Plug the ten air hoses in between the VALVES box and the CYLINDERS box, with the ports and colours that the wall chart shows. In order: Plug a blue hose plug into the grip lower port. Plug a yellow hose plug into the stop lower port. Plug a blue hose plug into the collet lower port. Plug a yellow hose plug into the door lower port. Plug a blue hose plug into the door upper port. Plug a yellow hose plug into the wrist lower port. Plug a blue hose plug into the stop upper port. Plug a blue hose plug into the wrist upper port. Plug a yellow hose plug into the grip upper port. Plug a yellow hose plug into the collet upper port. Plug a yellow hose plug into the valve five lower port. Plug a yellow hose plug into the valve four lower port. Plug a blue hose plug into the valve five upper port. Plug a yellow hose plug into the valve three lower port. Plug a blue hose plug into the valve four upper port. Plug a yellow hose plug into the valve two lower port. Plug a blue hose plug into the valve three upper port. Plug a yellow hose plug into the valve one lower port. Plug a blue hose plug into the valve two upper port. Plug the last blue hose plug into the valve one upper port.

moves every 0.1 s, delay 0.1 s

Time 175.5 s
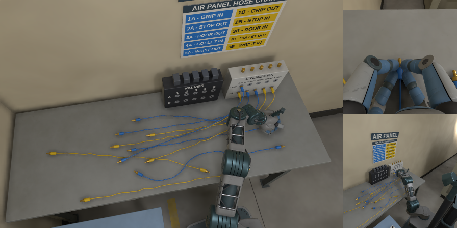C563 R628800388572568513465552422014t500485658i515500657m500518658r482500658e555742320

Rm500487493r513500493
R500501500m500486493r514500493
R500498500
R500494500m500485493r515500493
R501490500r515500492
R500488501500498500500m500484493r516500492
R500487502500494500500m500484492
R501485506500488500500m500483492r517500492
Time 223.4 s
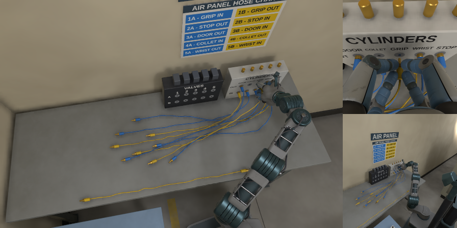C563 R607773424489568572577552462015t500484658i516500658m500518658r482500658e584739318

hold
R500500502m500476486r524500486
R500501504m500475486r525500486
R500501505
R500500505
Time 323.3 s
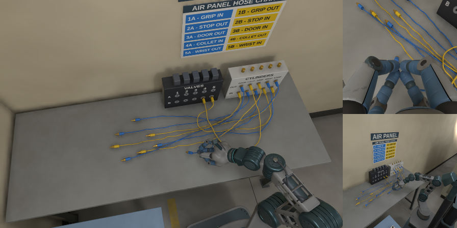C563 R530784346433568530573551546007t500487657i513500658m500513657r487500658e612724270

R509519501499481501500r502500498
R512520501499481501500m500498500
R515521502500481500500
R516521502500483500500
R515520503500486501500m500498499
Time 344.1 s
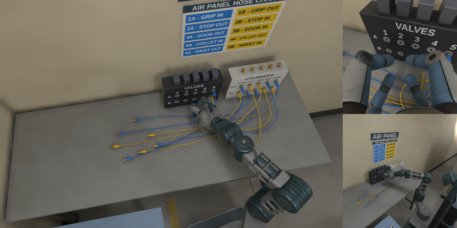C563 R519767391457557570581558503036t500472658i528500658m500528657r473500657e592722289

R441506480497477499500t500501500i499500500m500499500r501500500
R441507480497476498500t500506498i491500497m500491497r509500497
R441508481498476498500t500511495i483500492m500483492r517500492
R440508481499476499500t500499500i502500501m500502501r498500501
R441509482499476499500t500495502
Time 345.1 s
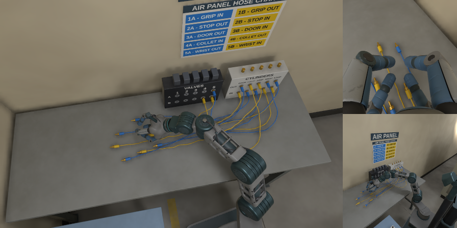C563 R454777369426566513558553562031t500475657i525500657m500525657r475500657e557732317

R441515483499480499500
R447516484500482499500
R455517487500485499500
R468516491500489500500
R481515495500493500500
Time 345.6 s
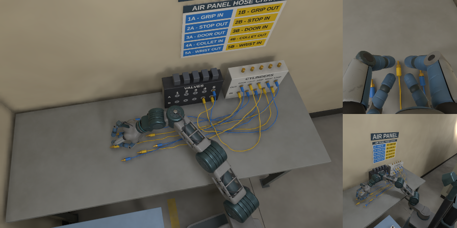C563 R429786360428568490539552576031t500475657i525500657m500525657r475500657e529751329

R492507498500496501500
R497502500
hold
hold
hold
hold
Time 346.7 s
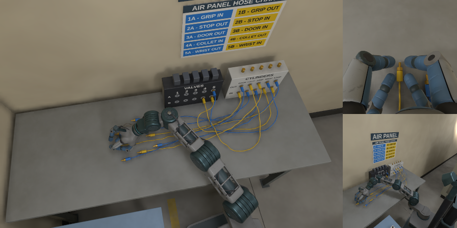C563 R427797360428568488536552578031t500475657i525500657m500525657r475500657e529756331

R500511500t500504500i495500500m500496500r504500500e504502499
R500506500
R500504500t500504500m500496500r504500500
R500504500t500504500i495500500m500496500r504500500
R500504500t500504500i495500500m500496500r504500500
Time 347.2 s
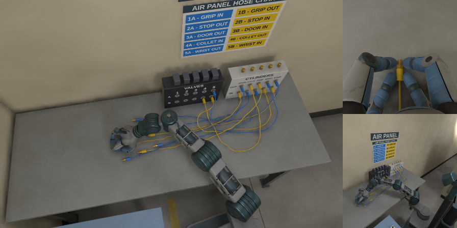C563 R427800360428568488536552578022t500479657i520500657m500521657r479500657e530756331

Rt500504500i495500500m500501500r499500500
Rt500504500i495500500m500502500r498500500
Rt500504500i495500500
Rt500504500i495500500
R500502500t500505500i495500500m500502501r498500501
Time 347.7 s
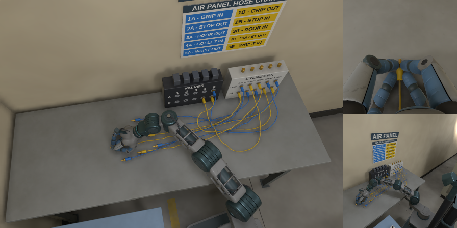C563 R427800360428568488536552578015t500486657i513500657m500520656r480500656e530756331

Rt500500499i499500499m500500501r500500501
Rt500498500i504500500m500495501r505500501
Rm500494501r506500501
Rm500493501r507500501
hold
Rm500493498r507500498
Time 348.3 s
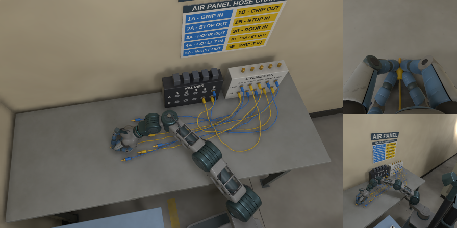C563 R427800360428568488536552578015t500485657i515500658m500519659r481500659e530756331

Rm500492497r508500497
hold
Rm500491496r509500496
hold
Rm500490495r510500495
hold
Rm500489494r511500494
hold
Rm500488494r512500494
Rm500488494
R499501500m500487494r513500494
R499498500m500487493
R499494500r514500493
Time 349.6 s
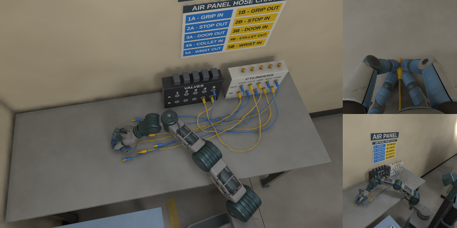C563 R427800360428568488536552578014t500485657i516500658m500518659r482500659e530756331

R500490500m500486493
R504488501500502500500r515500492
R510488503500506500500m500485492
R522487508500510500500m500484492r516500492
R537488513500514500500
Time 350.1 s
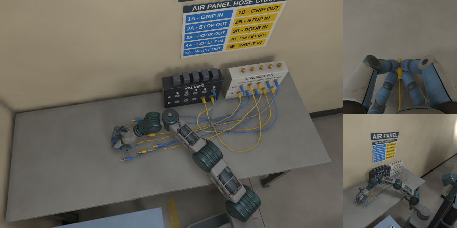C563 R430795361428568492540552575014t500485657i516500658m500518658r482500658e535750329

R549490518501519500500m500483492e552469479
R557491520501523500500r517500491
R560492521500525500500m500482491
R560494522500526499500r518500491
R559495523500527499500
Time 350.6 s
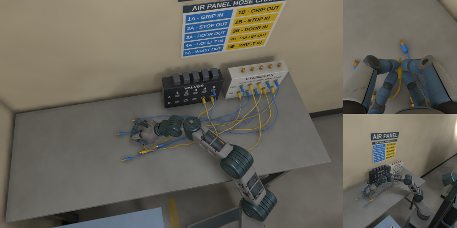C563 R458790372429568520566552555014t500485657i516500658m500518658r482500658e562734315

R559496523500528499500m500481490r519500491
R559497524500528499500r519500490
R558497525500528499500m500480490
R557497526500528499500r519500490
R556497526500528499500m500479489r520500490
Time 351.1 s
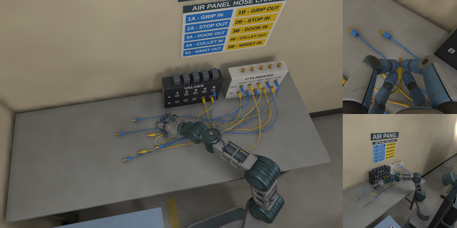C563 R490788386448568552584552516014t500485657i516500658m500518658r482500658e577727304

R555498528500527500500r520500489
R555499530500526500500m500478488
R551499531500524499500r521500489
R542499529500520499500e498505508
R529500525500515500500m500477488r521500488
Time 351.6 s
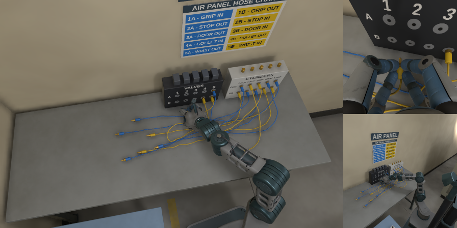C563 R520787401477568570583552477014t500485657i516500658m500518658r483500658e580727304

R517501521500511500500m500477487r522500488
R507501515500507500500m500476487
hold
Rr523500487
Rm500475486
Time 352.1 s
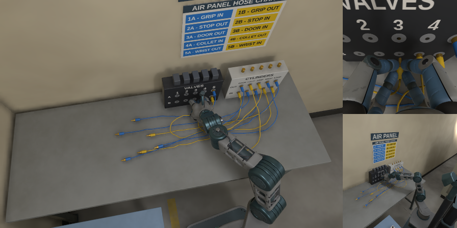C563 R527788409487568572578552465014t500485657i516500658m500518658r483500658e577728307

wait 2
Rm500474485r524500486
hold
R500501501
R498502502500501500500m500473485r525500486
R497503503
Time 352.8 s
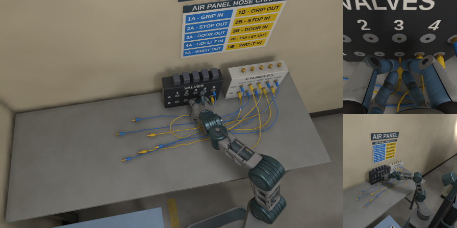C563 R527788409487568572578552465014t500485657i516500658m500518658r483500658e577728307

R498502503m500473484r525500485
R500501504r526500485
R500500505m500472483
R499500506
R499499506
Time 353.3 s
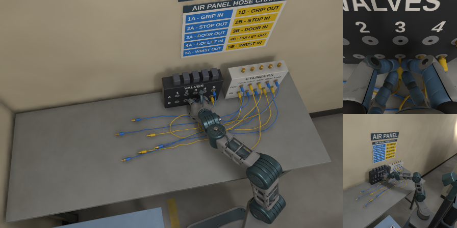C563 R526789411487568572578552465013t500485657i516500658m500517658r483500658e575729309

R499499505r527500484
R499499503500500500500m500471482
hold
hold
Rr528500483
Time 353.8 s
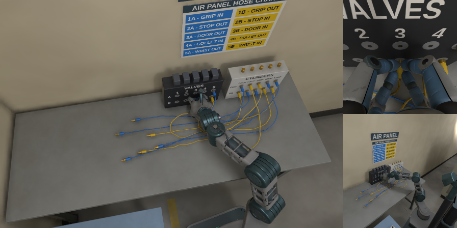C563 R526788413487568572578552465013t500485657i516500658m500517658r483500658e575729310

R499500504m500472482
R499500506
R499501506r529500483
R499500505r529500482
R499501505501500500500
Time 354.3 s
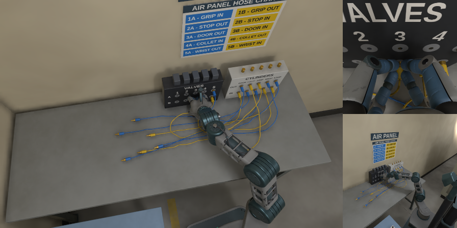C563 R525788414488569572578551464012t500485657i516500658m500516657r483500658e574730311

R499501506r530500482
hold
R499501506r530500481
R499501506502500501500
R499501507r531500481
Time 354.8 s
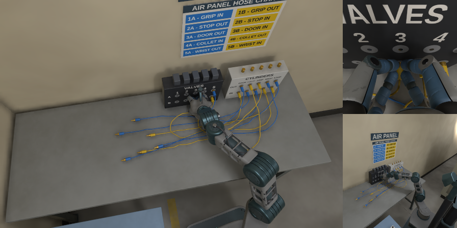C563 R525788414488569572578551464011t500485657i516500658m500515657r483500658e574730311

hold
R499501507r531500480
R499501506
Rr532500480
R499501506
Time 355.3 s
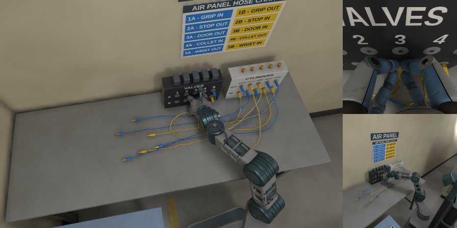C563 R525788415487568572578552465010t500486657i514500657m500515657r483500658e574730312

Rt500498501m500473484
Ri502500501m500473483r532500479
hold
Rr533500479
R499501504505500501500t500493501i507500501m500477485r529500480
R500501502510500502500t500491501i508500501m500478485r528500480
R500501500514500502500t500482501i517500501m500486487r519500482
R501502499516500503500t500482501i518500501m500489488r515500484
R501501499513500502500t500482502i518500501m500491489r513500486
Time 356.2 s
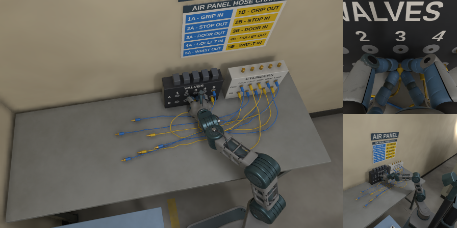C563 R525788415486556581577558473017t500479655i520500656m500516655r485500655e575730308

R500499499t500484503i516500502m500492492r511500489
Rt500489503i510500503m500496498r505500497
R499499502500500501500t500500501i496500500m500505504r491500507
Rt500506499i488500498m500504504r491500508
Rt500508498i486500496m500502502r495500504
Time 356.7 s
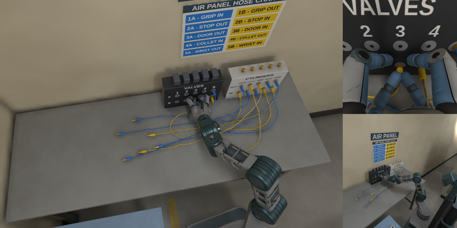C563 R525788414485548586576562479025t500470656i529500656m500515652r487500651e575729307

Ri490500497
hold
R500501500t500496503i509500504m500514505r486500505
Rm500516506r483500506
R500502500m500517506r482500506
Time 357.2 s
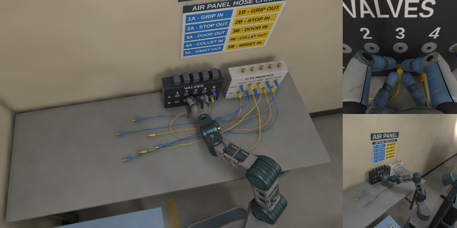C563 R525788415485549586575562478026t500476655i521500655m500521655r480500655e575729308

Rm500506502r493500502
Rt500497502m500499500r501500500
Rt500497502m500496499r504500499
Rt500496502i503500502r504500499
R500500501m500498499
R500496498t500495501i503500501
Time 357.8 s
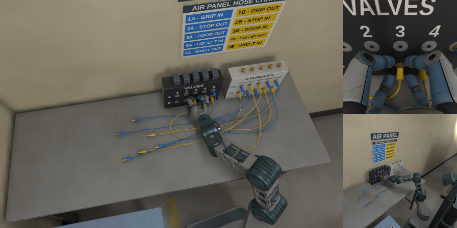C563 R525788414485549586575562478035t500474657i526500657m500528658r472500658e575729307

R501490493499500499500t500495501i504500501
R503480484495500499500i502500500
R501473477491499499500t500501500i499500500
R488474475493493498500t500503500
R471481477496487498500
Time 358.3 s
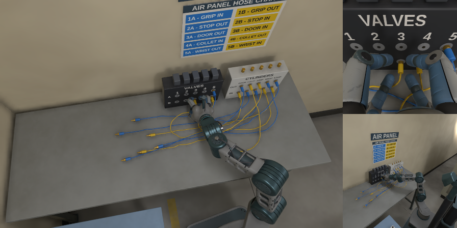C563 R524778405482556581578559477038t500471658i528500658m500528657r472500658e581726301

R456489479497482499500
R447494480497479499500
R444498481497477499500
R443500482497476499500t500502499i498500499m500499499r501500499
R443502484498475499500m500498500r502500500
